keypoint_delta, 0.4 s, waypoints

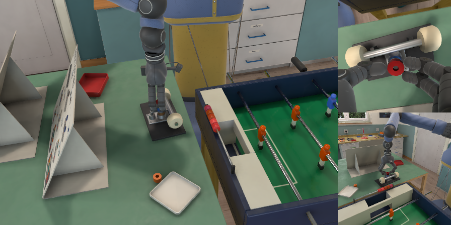R -80 746 955, 0 100 0, -5 0 -100, 30, tips 0 -27 158, 15 26 160, -15 25 160. Base. Camera 1576, -4 64 77, 100 6 0

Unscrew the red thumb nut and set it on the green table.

R503499502499501491500500504t500502499i500495500m500496499 B500500500
